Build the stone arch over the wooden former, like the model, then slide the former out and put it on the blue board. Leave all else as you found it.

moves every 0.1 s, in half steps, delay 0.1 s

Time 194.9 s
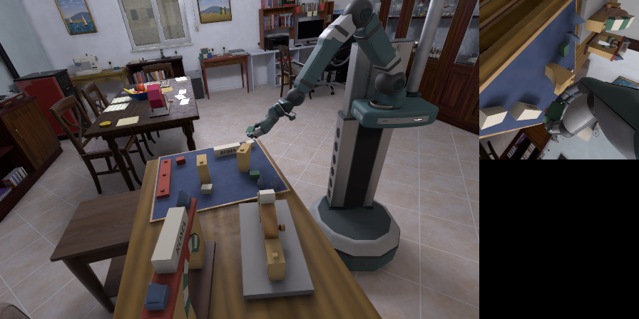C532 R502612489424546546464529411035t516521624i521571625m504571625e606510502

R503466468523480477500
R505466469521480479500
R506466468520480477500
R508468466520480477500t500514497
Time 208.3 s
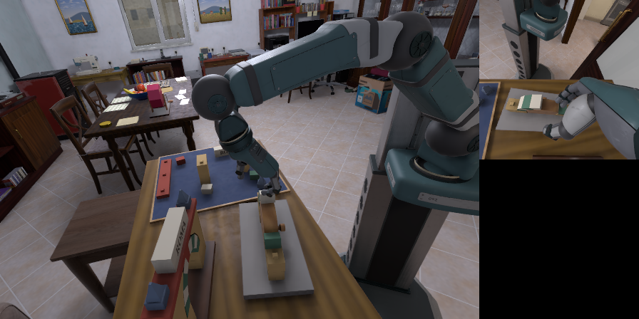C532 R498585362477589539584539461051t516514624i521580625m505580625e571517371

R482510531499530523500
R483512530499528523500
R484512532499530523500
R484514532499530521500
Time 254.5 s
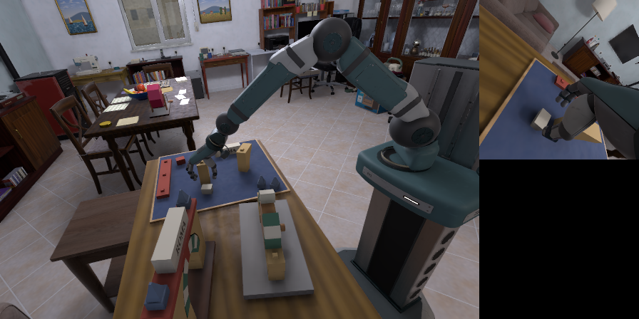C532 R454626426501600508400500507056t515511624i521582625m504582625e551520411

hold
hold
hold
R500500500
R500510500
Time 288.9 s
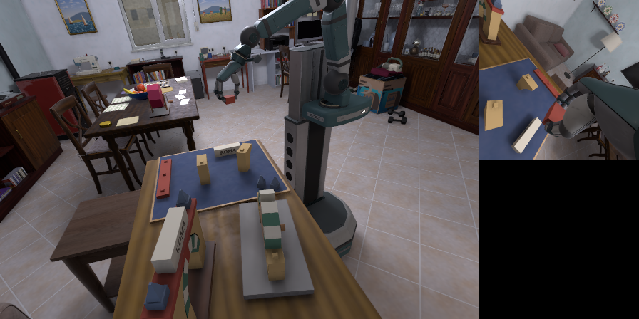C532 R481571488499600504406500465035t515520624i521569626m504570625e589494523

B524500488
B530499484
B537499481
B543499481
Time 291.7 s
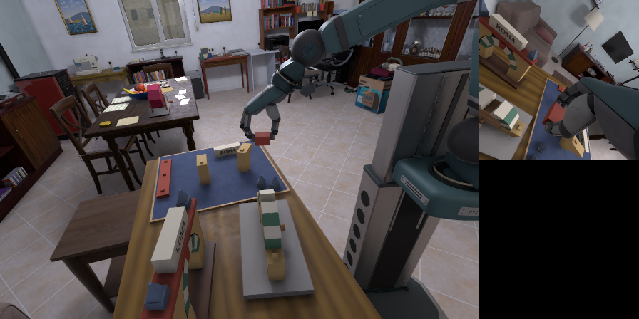C532 R507571393501600505401500510035t515520624i521569626m504570625e619494378

hold
hold
hold
hold
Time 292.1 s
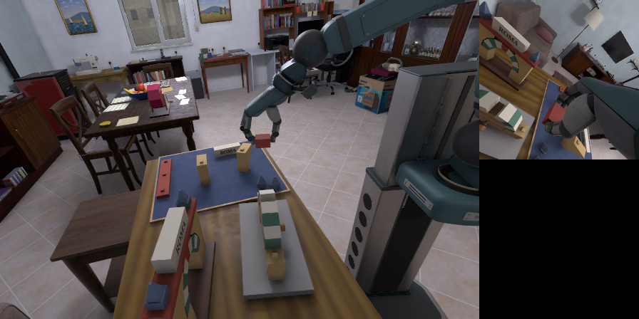C532 R507571390501600504401500510035t515520624i521569626m504570625e619494375

hold
hold
hold
hold
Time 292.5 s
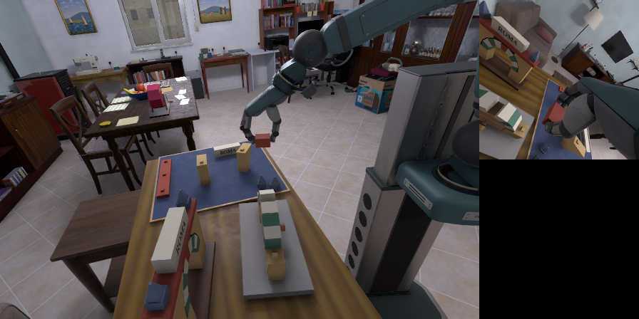C532 R507571391501600504401500511035t515520624i521569626m504570625e619494375

hold
B503500499
B514500494
B527500490
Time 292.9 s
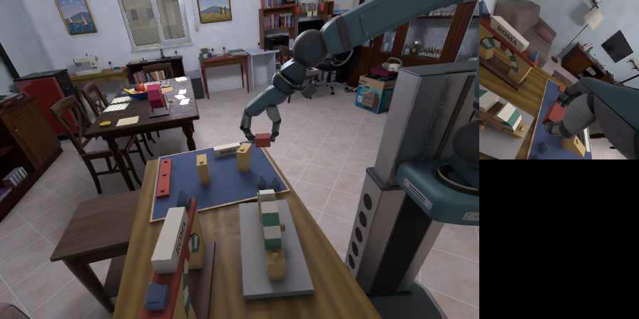C532 R507571391501600504401500511035t515520624i521569626m504570625e619494375

B531500492
B523500497
hold
hold
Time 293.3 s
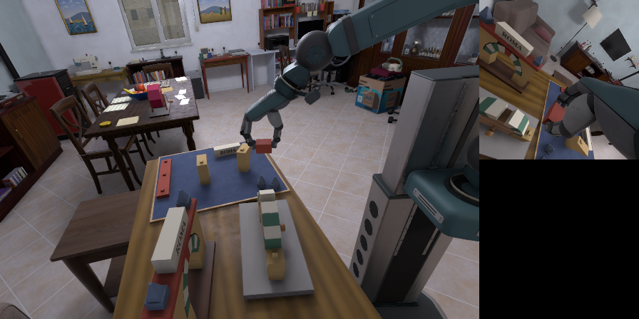C532 R507571382501600505401500514035t515520624i521569626m504570625e618494364

hold
hold
hold
hold
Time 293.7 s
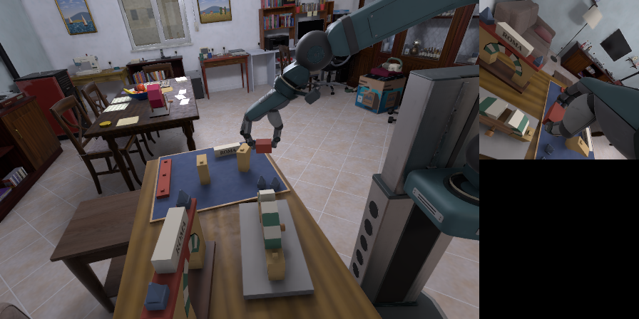C532 R507571383501600504401500514035t515520624i521569626m504570625e619494364

hold
hold
R499512486500496500500
R500524472500492500500
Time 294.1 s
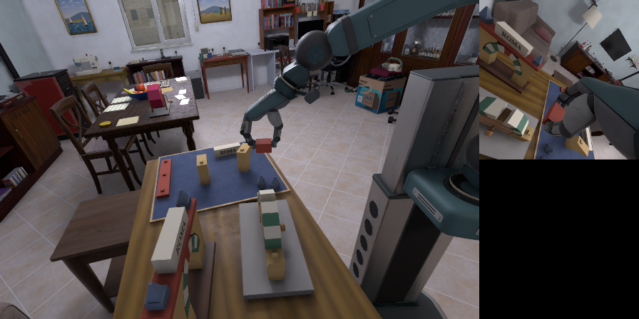C532 R506572383501600504401500514035t515520624i521569626m504570625e618494364

R500534459501490502500
R500540449501488502500
R500546443501486502500
R500548443501486502500
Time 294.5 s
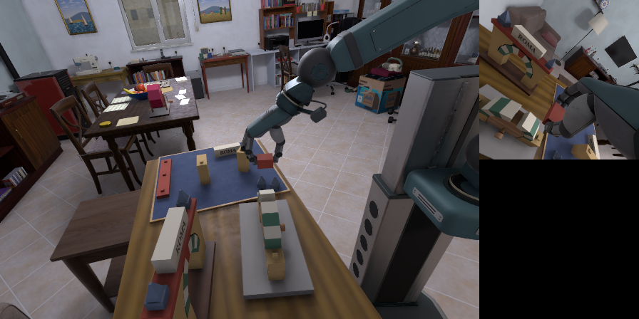C532 R506581373500600506400499504035t515520624i521569626m504570625e617494363

R500550453500488500500
R502550465500492500500
R502546480
R501542492
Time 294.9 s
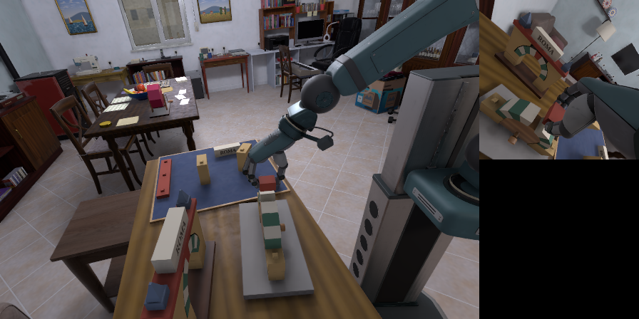C532 R507592365499600506400499498035t515520624i521569626m504570625e613495362

R500536497
R500528500
R500514500
hold
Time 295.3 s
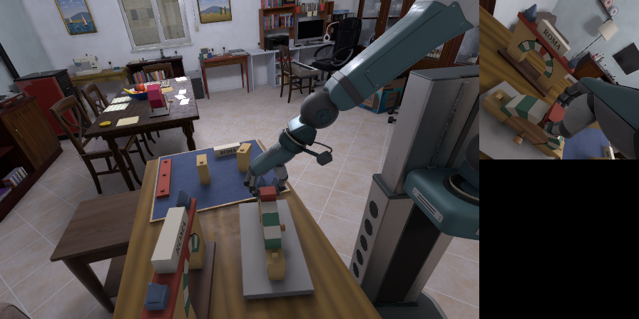C532 R507598365499600506400499498035t515520624i521569626m504570625e610496362

hold
R500500500
hold
R500506500
R500512500
R500516500
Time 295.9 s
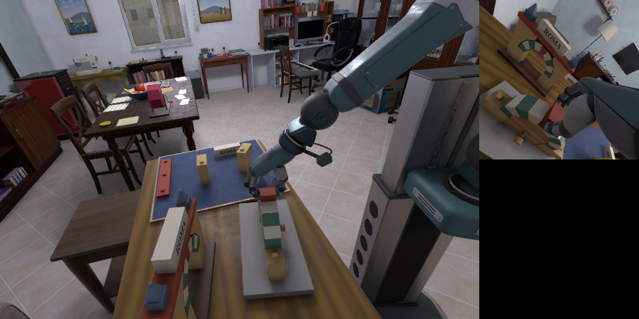C532 R507599365499600506400499498035t515520624i521569626m504570625e609497362

R500516500
R500514500
R500512500
R500510500
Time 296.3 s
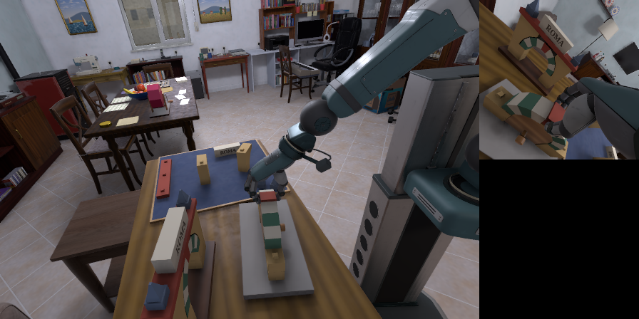C532 R507602365499600506400499498035t515520624i521569626m504570625e607497362

R500508500
hold
R502502499
hold
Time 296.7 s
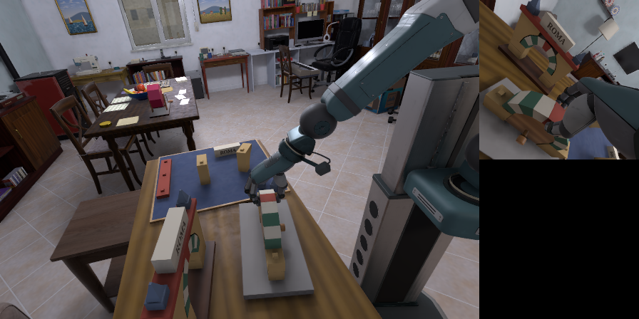C532 R507603365499600506400499498035t515519624i521569626m504570625e606498362

R500500500
Rt501511498i501492498m499497499
Rt500504500i500497500m500499500
Rt500499500i500501500m500501500
Rt500497500i499503500m501503500
Rt500495500i500505500m500505500
Rt500490500i500514500m500511500
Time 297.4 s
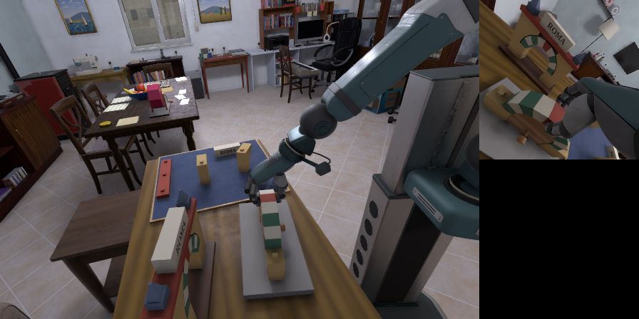C532 R507603365499600506400499498039t515518624i521571626m504572625e606498362

Rt500493500i500511500
Rt500497500i500507500
hold
hold
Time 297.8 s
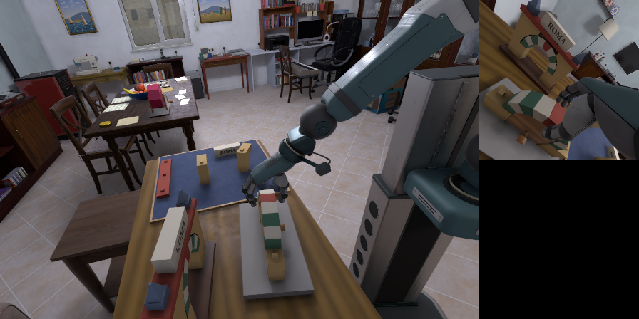C532 R507604365499600506400499498057t515511624i521583626m504583625e606498362

R500498500t500501500
R500484500
R500464500502498499500
R501446502503496497500
R501436504506492495500
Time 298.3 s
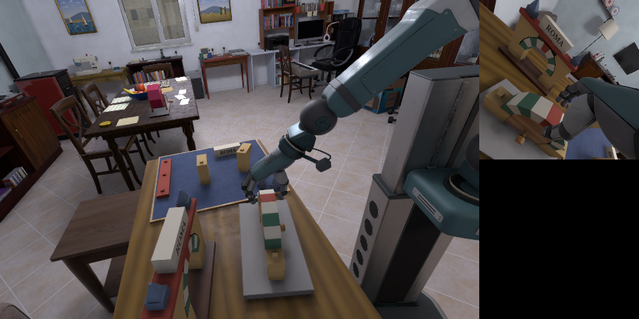C532 R507600365499600506400499497056t515511624i521583626m504583625e608497362

R499442511511486488500
R498454517515478483500
R497470518516474482500
R498480520516474482500
